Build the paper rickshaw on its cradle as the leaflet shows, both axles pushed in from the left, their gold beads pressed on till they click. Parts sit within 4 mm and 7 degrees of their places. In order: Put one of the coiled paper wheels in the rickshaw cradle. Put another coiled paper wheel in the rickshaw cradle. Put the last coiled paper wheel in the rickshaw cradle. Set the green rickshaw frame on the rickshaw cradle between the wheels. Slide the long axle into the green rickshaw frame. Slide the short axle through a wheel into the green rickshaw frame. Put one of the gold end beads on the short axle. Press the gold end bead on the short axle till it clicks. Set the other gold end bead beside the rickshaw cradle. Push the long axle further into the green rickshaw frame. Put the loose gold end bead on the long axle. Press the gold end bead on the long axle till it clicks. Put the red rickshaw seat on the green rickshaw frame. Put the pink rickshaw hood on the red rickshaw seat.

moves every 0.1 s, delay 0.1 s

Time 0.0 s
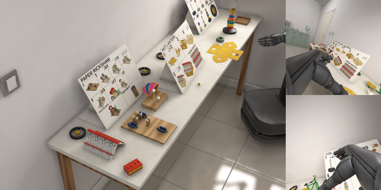C537 R660728846424536446436467569080t513490603i518589604m503590605r489590602l476588586e781717867 L685749721420536548557522579081t513510603i518411604m503411605r489410602l476412586e803716714

hold
Rm500499500
Ri498500500m500484499r500491501l500498501
Ri496500500m500463488r500464495l502480506
Ri496500500m501453468r502446473l505455497
Ri497500500m502464463r502456456l506448473
Rm501484473l504466460
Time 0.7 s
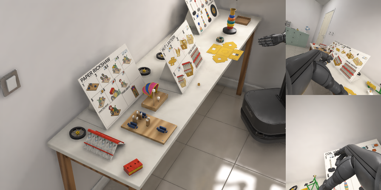C537 R660728846424536446436467569062t513490603i514589604m504541578r491537578l481543583e781717867 L685749721420536548557522579081t513510603i518411604m503411605r489410602l476412586e803716714

Rm501496488
Rm500498494l500500488
Rm500500496r500501495l500501496
R493503500505500500500t500506501i500495501m500500497r500501496
R481508499512500500500t500511501i500489501
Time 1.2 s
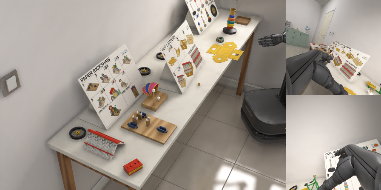C537 R660728846424537446436467569060t513490603i513589604m505537563r491534557l482532552e781717867 L685749721420536548557522579081t513510603i518411604m503411605r489410602l476412586e803716714

R471512498518500499500t500512501i500488501
R467514498522499499500t500513500i500487500
R467514498523498498500t500512500i500487500
R468513499523497498500t500513500i500487500
R470511500522495497500t500513500i500488500e459496530
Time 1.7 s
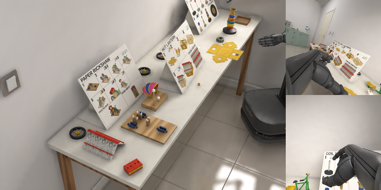C537 R647735845425551459434449555032t513508605i513569605m505537563r491534556l482533551e768722870 L685749721420536548557522579081t513510603i518411604m503411605r489410602l476412586e803716714

R471510500522494496500t500511500i500489500e458491533
R473510500522493496500t500508500i500495500e458487534
R474509500521492496500t500502500i500496500
R475508501521491496500t500503500
R477506501520490495500t500504499i500494499l500500499
